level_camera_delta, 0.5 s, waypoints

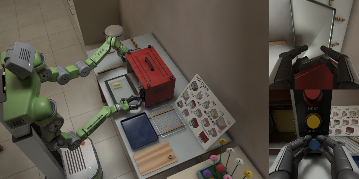R -24 1365 1030, 92 -1 38, 38 0 -92, 12, tips 19 -13 145, 18 14 145, -18 13 145, -18 -13 145. L -101 1356 1474, 49 85 19, 79 -53 32, 34, tips 18 25 147, 18 -25 146, -18 -24 146, -18 24 147. Base. Camera 1442, -3 77 64, 100 5 0

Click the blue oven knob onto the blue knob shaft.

R517499507500500500488t499512495i502480490m502483493r502519491 L499499500500500500499t500500500i500500500m500500500r500500500 B500500500
